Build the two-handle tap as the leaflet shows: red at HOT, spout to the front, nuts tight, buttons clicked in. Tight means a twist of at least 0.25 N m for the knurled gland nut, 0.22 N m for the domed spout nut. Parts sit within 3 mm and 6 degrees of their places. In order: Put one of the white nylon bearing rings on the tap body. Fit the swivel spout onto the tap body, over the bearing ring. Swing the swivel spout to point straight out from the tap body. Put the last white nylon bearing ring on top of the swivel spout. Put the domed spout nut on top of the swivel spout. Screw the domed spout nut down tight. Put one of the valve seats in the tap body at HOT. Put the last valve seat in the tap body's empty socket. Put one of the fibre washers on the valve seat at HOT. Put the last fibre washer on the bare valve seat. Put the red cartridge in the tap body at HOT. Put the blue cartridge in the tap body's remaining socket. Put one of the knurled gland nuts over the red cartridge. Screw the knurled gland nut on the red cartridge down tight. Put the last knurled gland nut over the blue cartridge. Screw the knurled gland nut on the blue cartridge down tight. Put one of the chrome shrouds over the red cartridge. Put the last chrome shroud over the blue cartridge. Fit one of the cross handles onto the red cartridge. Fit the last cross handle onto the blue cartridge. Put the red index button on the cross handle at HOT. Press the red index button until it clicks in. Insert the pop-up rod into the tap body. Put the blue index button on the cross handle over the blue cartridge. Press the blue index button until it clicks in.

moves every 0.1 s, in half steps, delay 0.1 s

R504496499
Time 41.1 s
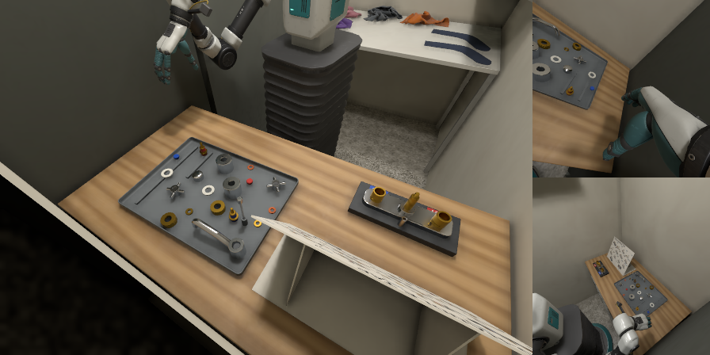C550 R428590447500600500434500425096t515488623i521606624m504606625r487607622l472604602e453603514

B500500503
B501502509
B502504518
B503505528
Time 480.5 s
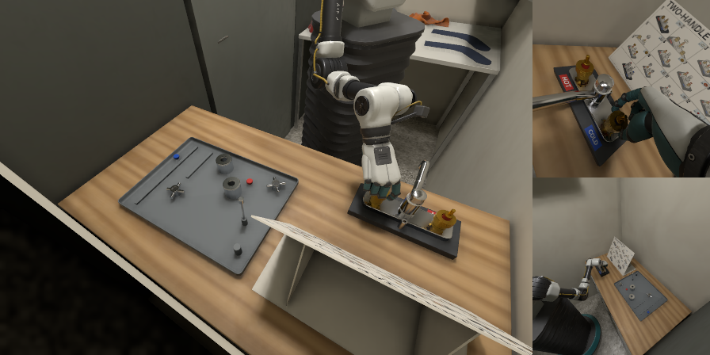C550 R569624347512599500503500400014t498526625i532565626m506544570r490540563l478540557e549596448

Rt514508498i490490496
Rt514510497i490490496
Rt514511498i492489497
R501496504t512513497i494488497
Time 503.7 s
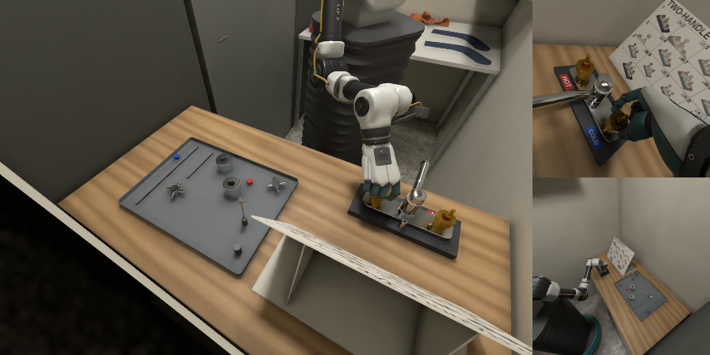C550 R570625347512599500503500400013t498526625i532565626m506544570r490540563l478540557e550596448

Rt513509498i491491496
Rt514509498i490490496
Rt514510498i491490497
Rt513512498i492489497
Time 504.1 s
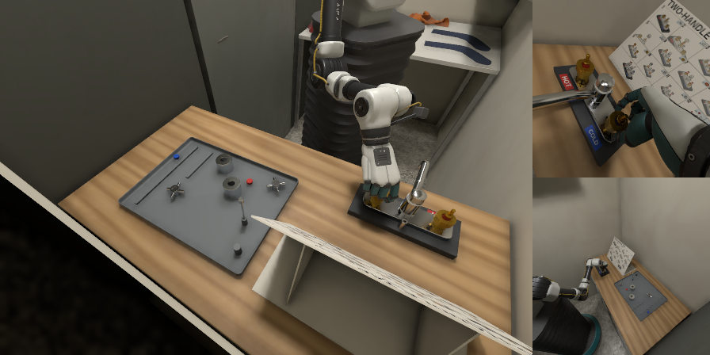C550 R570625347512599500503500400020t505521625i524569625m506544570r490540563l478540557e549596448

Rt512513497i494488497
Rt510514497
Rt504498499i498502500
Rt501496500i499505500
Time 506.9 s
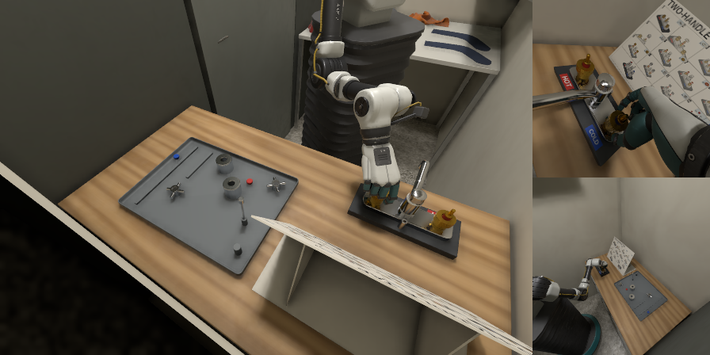C550 R570625347512599500503500400027t506517625i524574625m506544570r490540563l478540557e550596448

Rt493510500i507491500
Rt503512500i498489499
Rt509514499i492487497
Rt511509500i492489497
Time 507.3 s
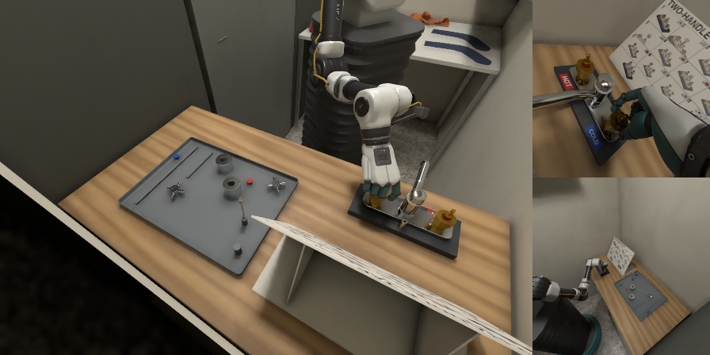C550 R570625347512599500503500400012t496527625i534564625m506544570r490540563l478540557e550596448

Rt511508500
Rt512508500i493490497
Rt512508499i492490497
Rt513509498i491490496
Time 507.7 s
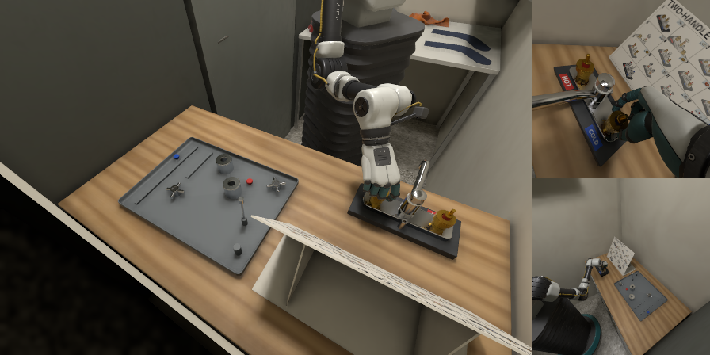C550 R570625347512599500503500400016t501524625i530566626m506544570r490540563l478540557e549596448

Rt514509498i491490496
Rt513511497i491489496
Rt512512497i492489497
Rt510513497i494488497
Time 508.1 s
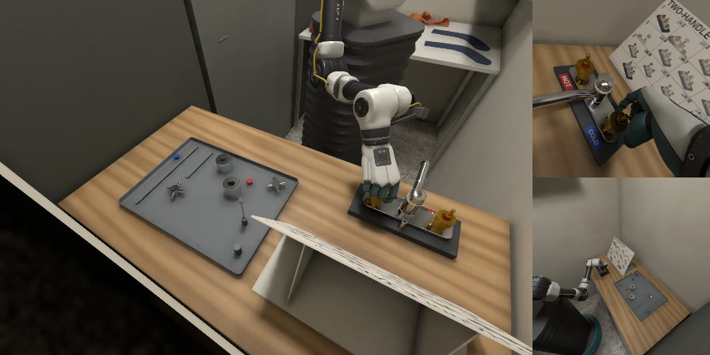C550 R570625347512599500503500400022t509520625i520569625m506544570r490540563l478540557e549596448

Rt505500500i496501500
Rt502498500i498503500
Rt501496500i500505500
Rt498497500i503503500
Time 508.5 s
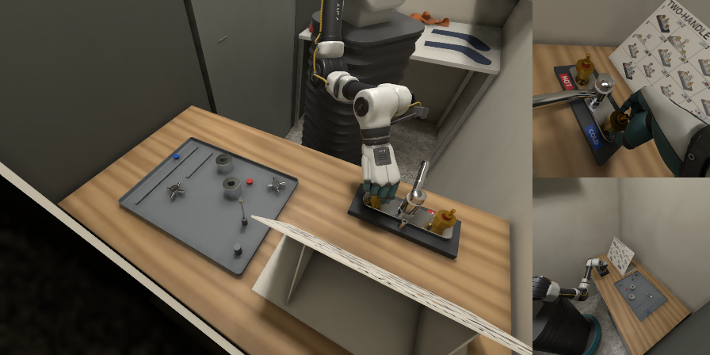C550 R570625347512599500503500400025t515518625i515573625m506544570r490540563l478540557e549596448

Rt491499500i510500500
Rt484504500i516496500
Rt482508500i517492500
Rt489509500i510491500
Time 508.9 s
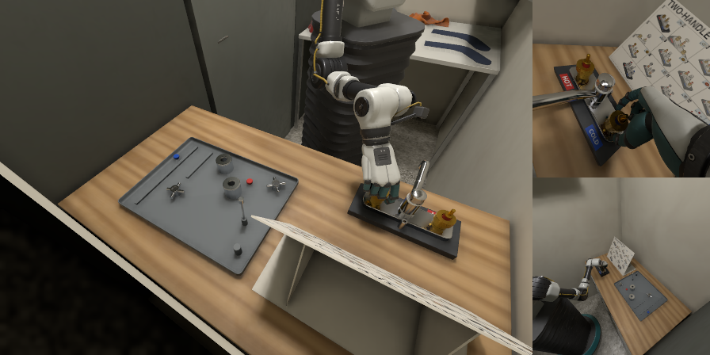C550 R570625347512599500503500400026t503518625i528572626m506544570r490540563l478540557e550596448

Rt499511500i501490499
Rt507513500i494488498
Rt509513499i492487497
Rt511508500i493490497
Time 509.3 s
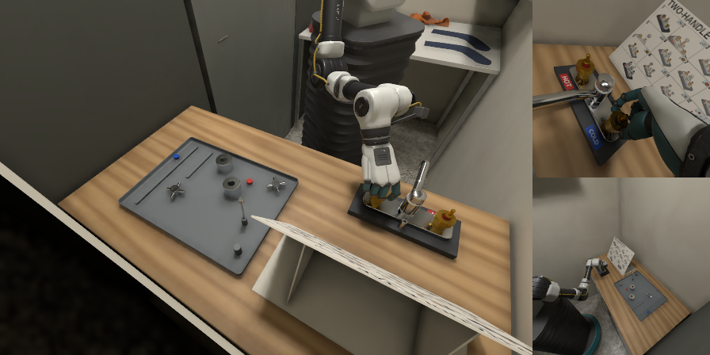C550 R570625347512599500503500400012t497527625i533564625m506544570r490540563l478540557e550596448

Ri493490497
Rt512507499i492491496
Rt513508499i492491497
Rt514509498i491491496
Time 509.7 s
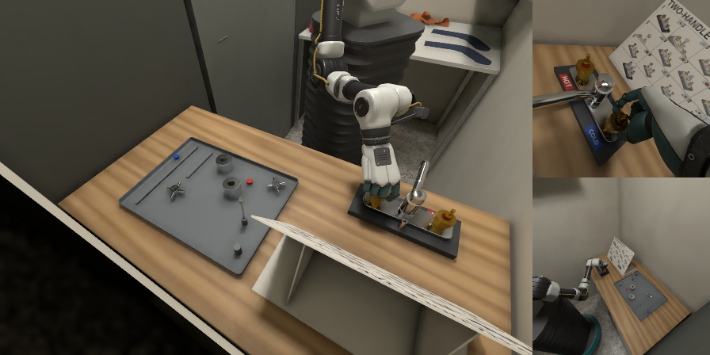C550 R570625347512599500503500400016t500524625i529566625m506544570r490540563l478540557e549596448

Rt514510498i491490497
Rt513512497i491489496
Rt512513497i493488497
Ri496488497
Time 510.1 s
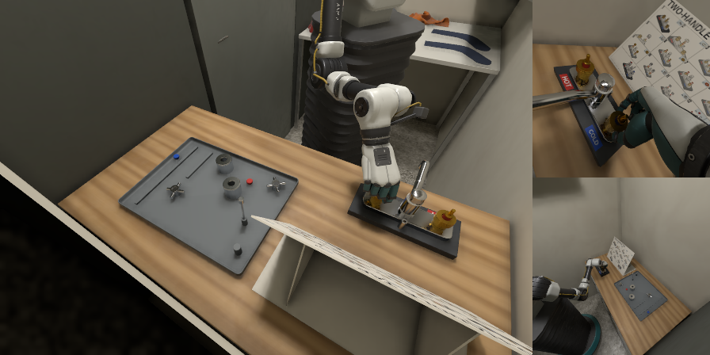C550 R570625347512599500503500400022t511520625i519570625m506544570r490540563l478540557e549596448

Rt503499499i498502500
Rt500496499i499505500
Rt499496500i501504500
Rt493498500i507502500
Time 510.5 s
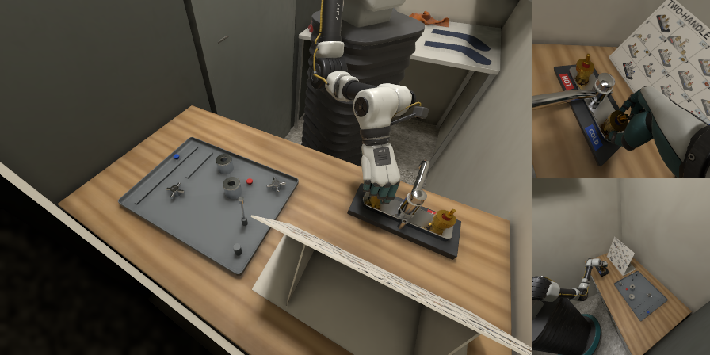C550 R570625347512599500503500400027t515517624i515573625m506544570r490540563l478540557e549596448

R503498501t486502500i514498500
Rt482507500i517494500
Rt486509500i513491500
Rt495510500i505491499
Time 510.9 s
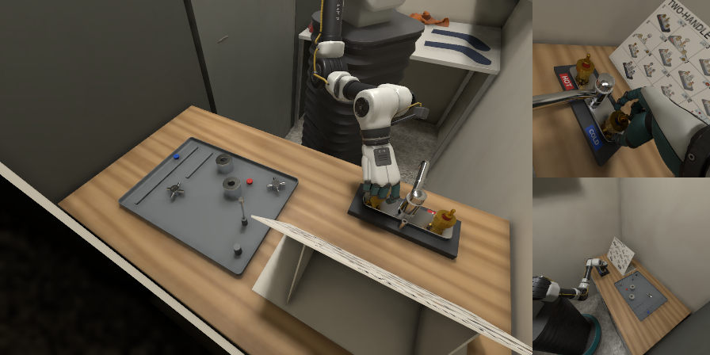C550 R570625347512599500503500400023t499519625i531571625m506544570r490540563l478540557e550596448

Rt504513500i497488498
Rt509514499i493487497
Rt511509500i493490498
Rt511508500i493491498
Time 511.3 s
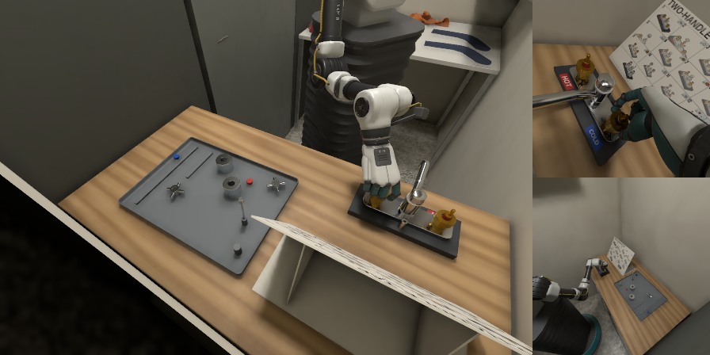C550 R570625347512599500503500400012t497527624i533563625m506544570r490540563l478540557e550596448

Rt512508500i492491497
Rt512508499i492491497
Rt513509498i491491496
Rt514510498i491491497
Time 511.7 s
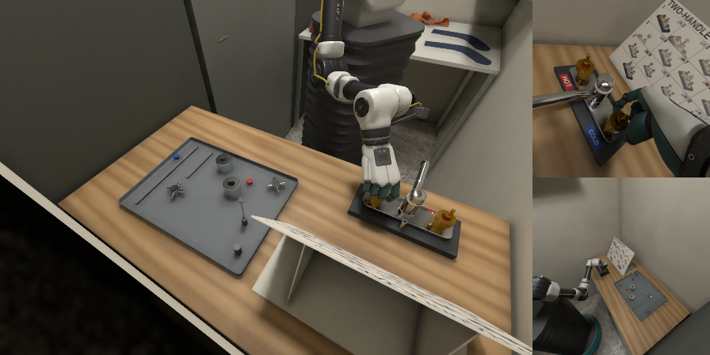C550 R570625347512599500503500400017t502523625i528566626m506544570r490540563l478540557e550596448

Rt514511498i492490497
Rt513513497i493489497
Rt511514497i495488497
Rt505500499i496502500
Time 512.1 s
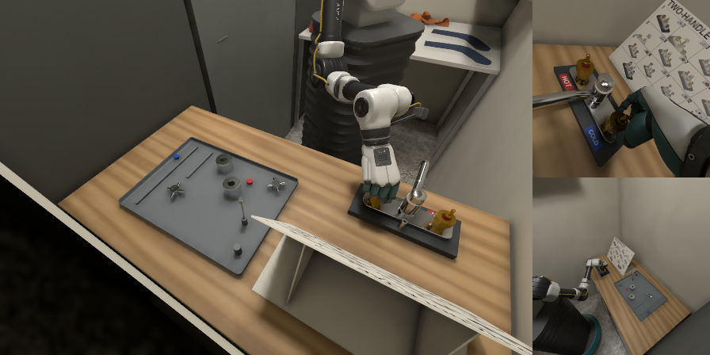C550 R570625347512599500503500400022t514519625i517569625m506544570r490540563l478540557e550596448

Rt502497499i498504500
Rt500496500i499505500
Rt496497500i504503500
Rt488500500i511500500
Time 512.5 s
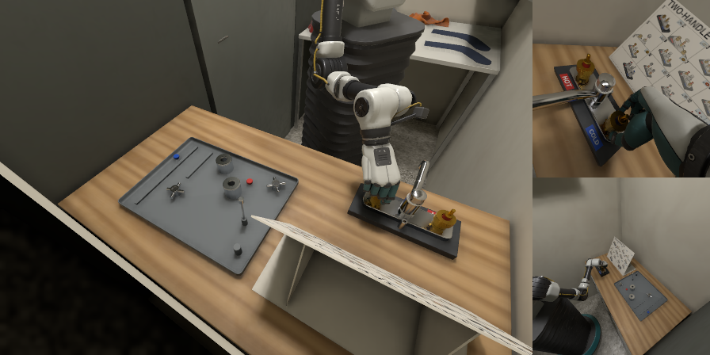C550 R570625347512599500503500400028t515516624i515574625m506544570r490540563l478540557e550596448

Rt483506500i517495500
Rt483509500i516492500
Rt491510500i508491500
Rt501511500i499490499
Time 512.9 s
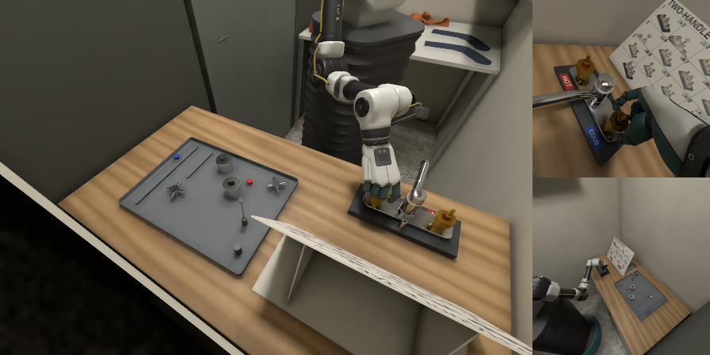C550 R570625347512599500503500400020t496521625i534569626m506544570r490540563l478540557e550596448

Rt508513499i493487497
Rt510513499i493487496
Rt511508500i493490497
Rt512508500
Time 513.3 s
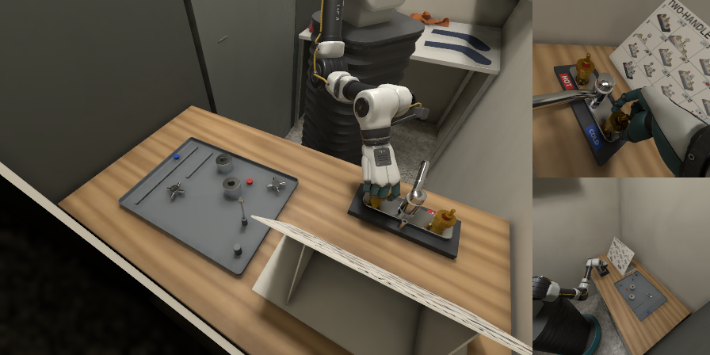C550 R570626347512599501503500400012t497527624i533564625m506544570r490540563l478540557e550596448

Rt513508500i492491497
Rt513508499i491491497
Rt514509498i491491496
Rt514511497i491490496
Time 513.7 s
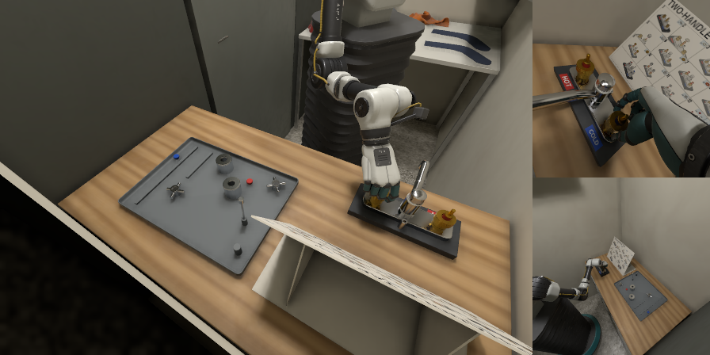C550 R570626347512599500503500400018t502522625i526567626m506544570r490540563l478540557e550596448

Rt514512497i493489496
Rt512514497i494488497
hold
Rt503499500i498503500
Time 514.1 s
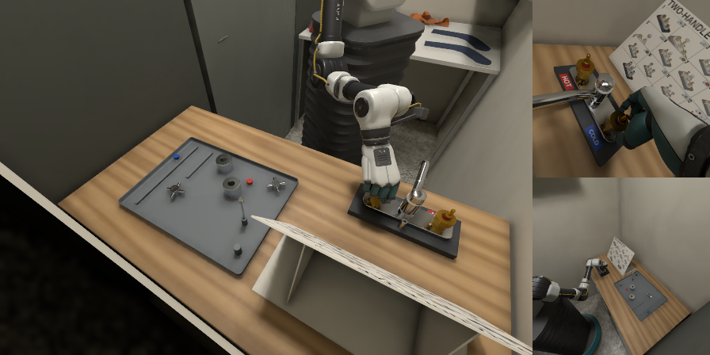C550 R570626347512599500503500400023t514519625i515570625m506544570r490540563l478540557e550596448

Rt501496500i499505500
Rt499497500i502504500
Rt492499500i508501500
Rt485503500i515497500
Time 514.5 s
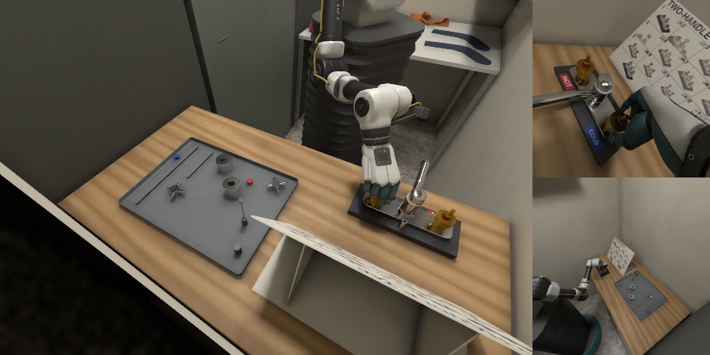C550 R570625347512599500503500400028t514516625i516574625m506544570r490540563l478540557e550596448

Rt482507500i517493500
Rt487509500i512492500
Rt497511499i503490499
Rt506513499i495488498
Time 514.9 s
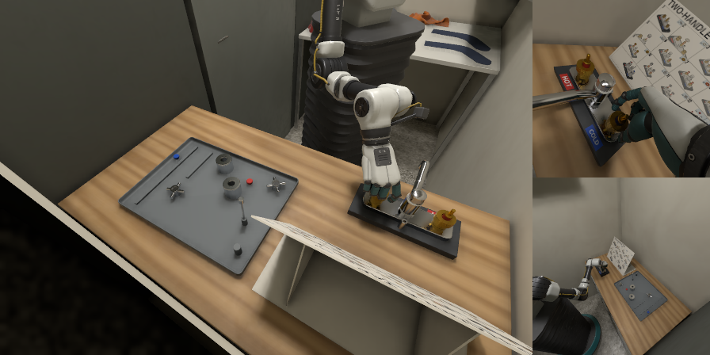C550 R570625347512599500503500400018t495522625i535567625m506544570r490540563l478540557e550596448

Rt509514499i492487497
Rt511508500i493490497
hold
Rt512507500i493491497
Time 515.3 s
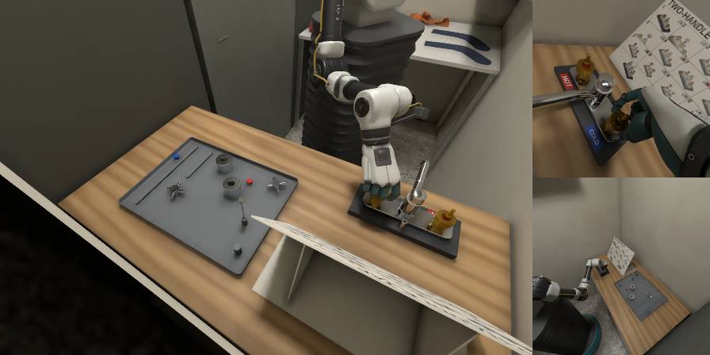C550 R570626347512599500503500400012t498527624i532564625m506544570r490540563l478540557e550596448

Rt513508499i492491497
R501496504t514509499i491492497
Rt514510498i490491497
Rt514511498i491490497
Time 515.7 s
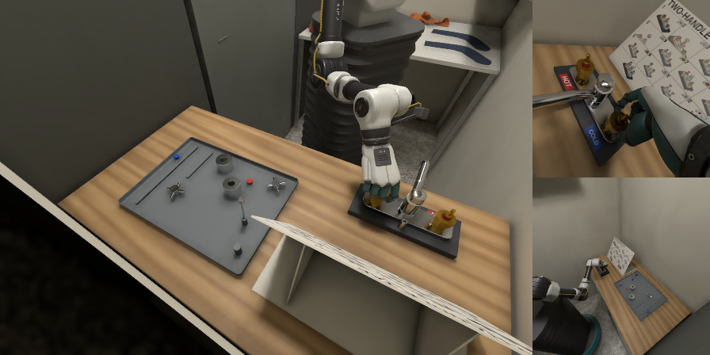C550 R570626347512599500503500400019t504522625i526568626m506544570r490540563l478540557e550596448

Rt512512497i493489497
Rt510514497i496488497
Rt504500499i497502500
Rt502497499i499505500
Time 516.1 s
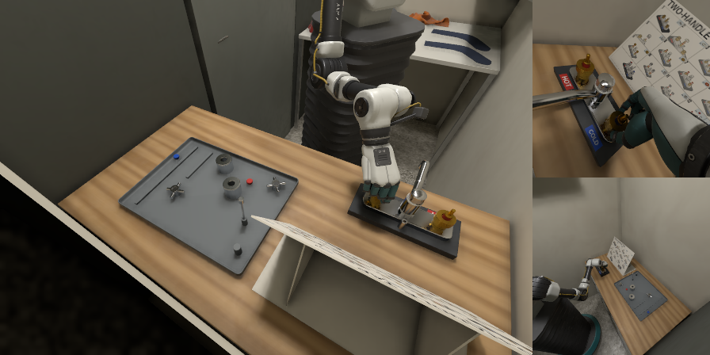C550 R570625347512599500503500400023t514519625i516570625m506544570r490540563l478540557e549596448

Rt500496500i500505500
Rt495497500i505502500
Rt487501500i512499500
Rt482506500i517494500
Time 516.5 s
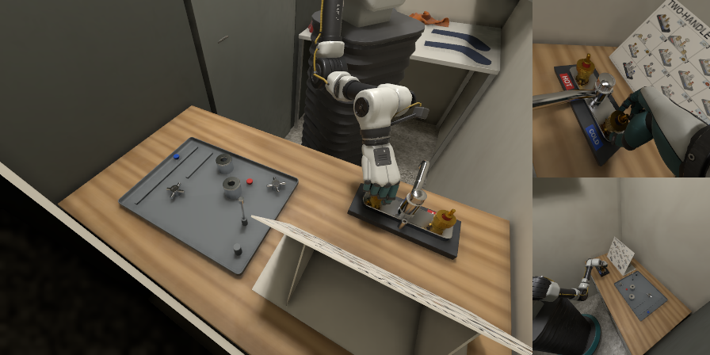C550 R570626347512599500503500400028t509516625i521574626m506544570r490540563l478540557e550596448

Rt484508500i515492500
Rt493510500i507491499
Rt503512500i498489499
Rt509514499i493487497
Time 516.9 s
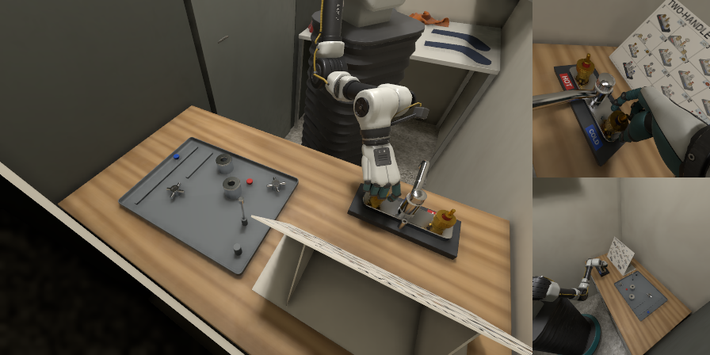C550 R570626347512599500503500400015t495525625i535565625m506544570r490540563l478540557e550596448

Rt511509500i492489497
Rt511508500
Rt511508500i492490497
Rt512509499i492491497
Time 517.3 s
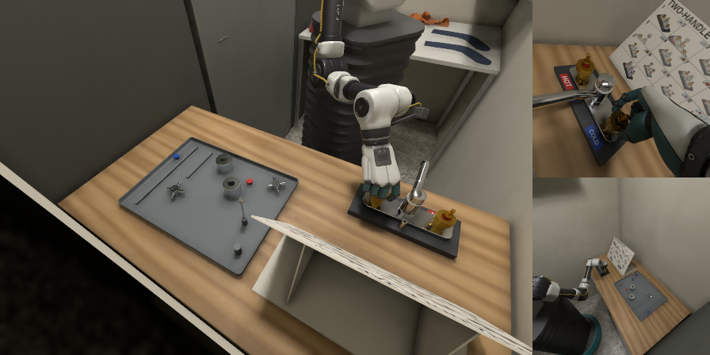C550 R570626347512599500503500400014t498525625i532565625m506544570r490540563l478540557e550596448

Rt513509498i491491496
Rt514510498i491490496
Rt514511498i491489497
Rt513512498i493488497
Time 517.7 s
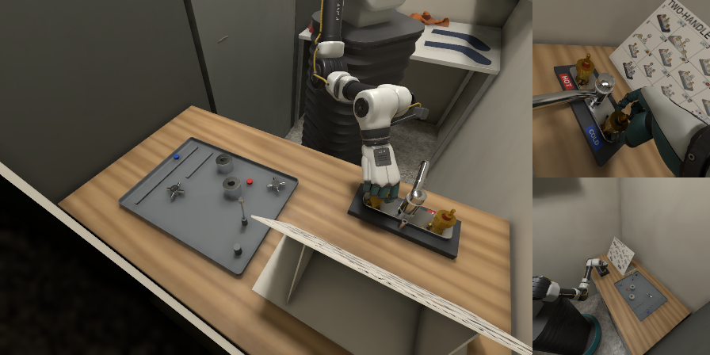C550 R570626347512599500503500400021t507520625i521569625m506544570r490540563l478540557e549596448

Rt512514497i495488497
Rt505500500i496500500
Rt503498499i498503500
Rt502496499i500505500
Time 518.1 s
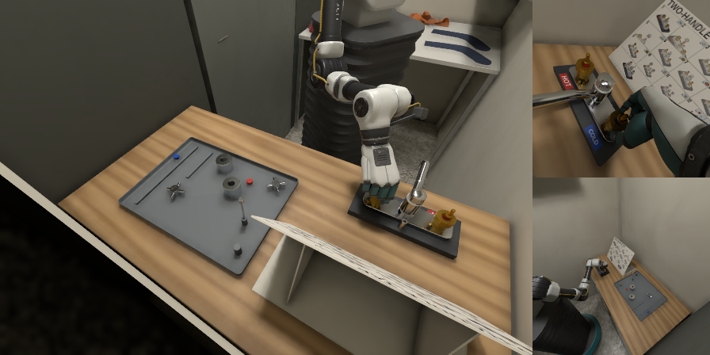C550 R569626347512599500503500400024t514519625i515571626m506544570r490540563l478540557e549596449

Rt498497500i503503500
Rt491500500i510500500
R501498502t484504500i516495500
Rt483508500i517492500
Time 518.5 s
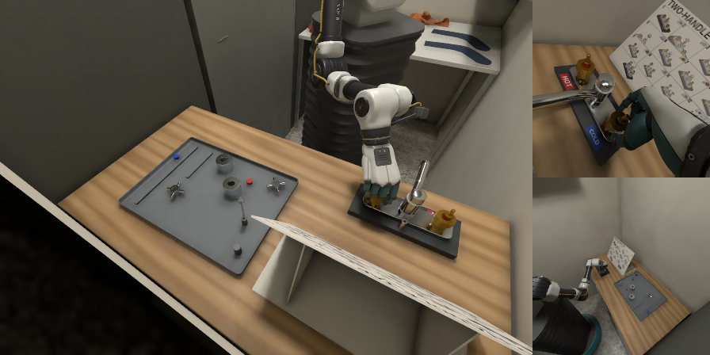C550 R570626347512599500503500400027t506517625i525573626m506544570r490540563l478540557e550596448

Rt489509500i510492499
Rt499511500i501490499
Rt507513500i494488498
Rt509513499i492487497
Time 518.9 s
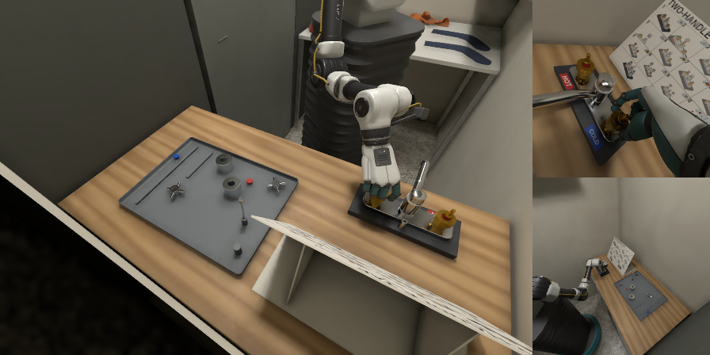C550 R570626347512599500503500400013t496526625i534564625m506544570r490540563l478540557e550596448

Rt510508500i493490497
Rt511508500
Rt512507500i492491497
Rt513508499i492491497
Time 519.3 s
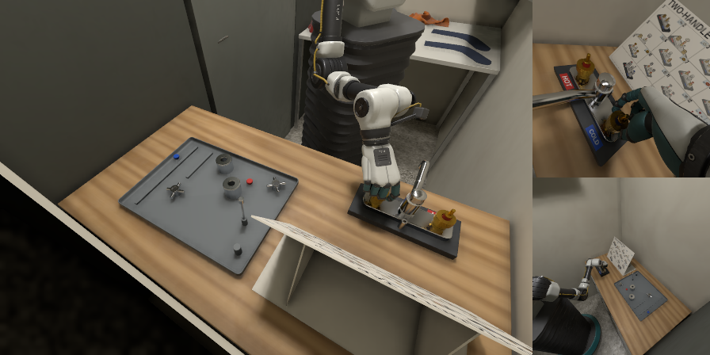C550 R570626347512599500503500400013t499526625i531564625m506544570r490540563l478540557e550596448

Rt514509498i491491496
Rt514510497i491490496
Rt514511497i492490496
Rt512513497i493489497
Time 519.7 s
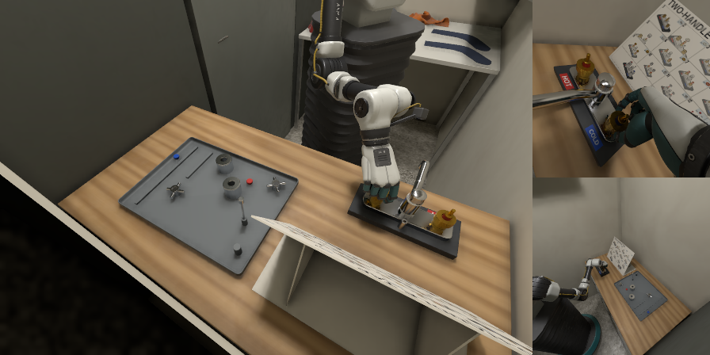C550 R570626347512599500503500400021t508521625i522569625m506544570r490540563l478540557e550596448

hold
Rt503499500i497502501
Rt501496499i499505500
Rt499496500i501504500
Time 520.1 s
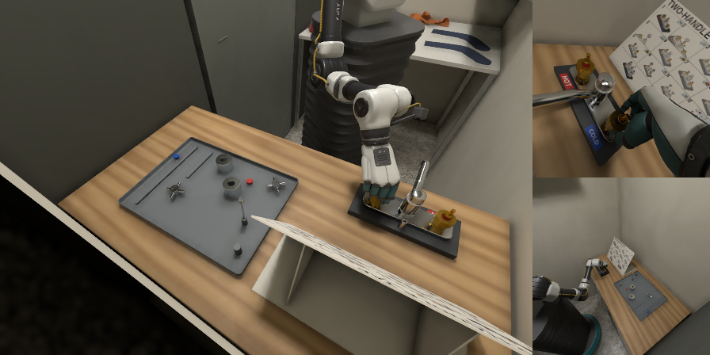C550 R570626347512599500503500400024t515519625i515572626m506544570r490540563l478540557e549596449

Rt493498500i506502500
Rt486502500i514498500
Rt482507500i517494500
Rt486509500i513492500
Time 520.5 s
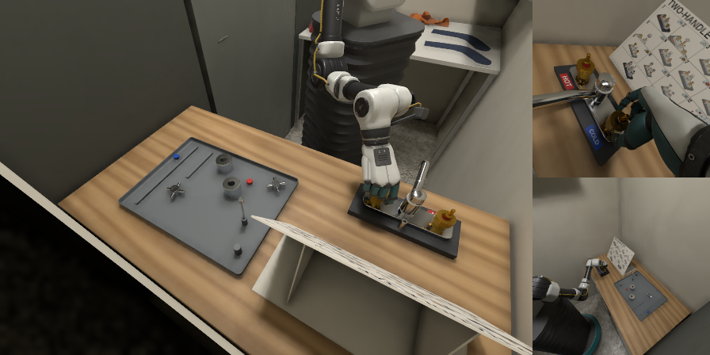C550 R570626347512599500503500400027t505517625i525573626m506544570r490540563l478540557e550596448

Rt495510500i505491499
Rt505512500i497488498
Rt509514499i493487497
Rt511509500i493489498
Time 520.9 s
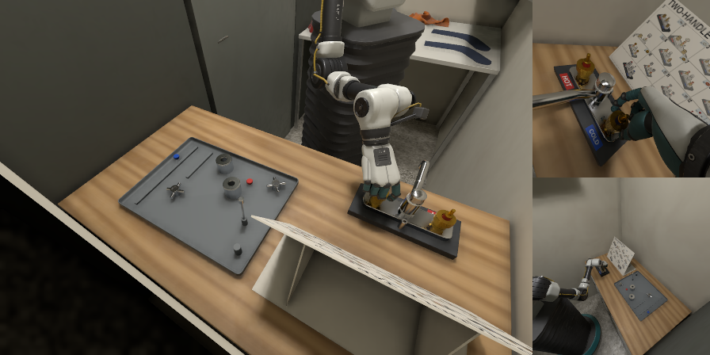C550 R570626347512599500503500400012t496527625i534564625m506544570r490540563l478540557e550596448

Rt511508500i492490497
Rt512508500i492490497
Rt513508499i492490496
Rt514509498i492490496
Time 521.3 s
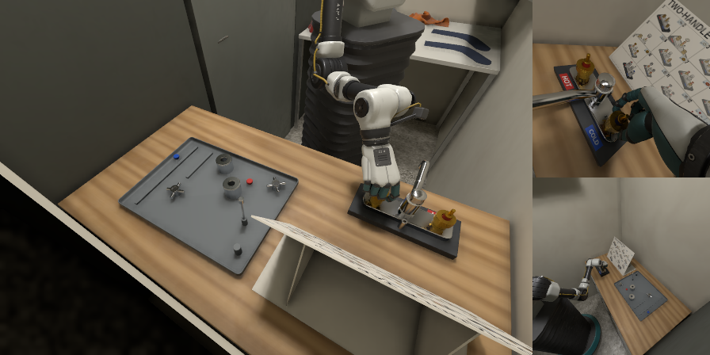C550 R570626347512599500503500400015t499525625i530566626m506544570r490540563l478540557e550596448

Rt515510498i491490497
Rt514511498i491489497
Rt513512497i492489497
Rt511514497i495488497
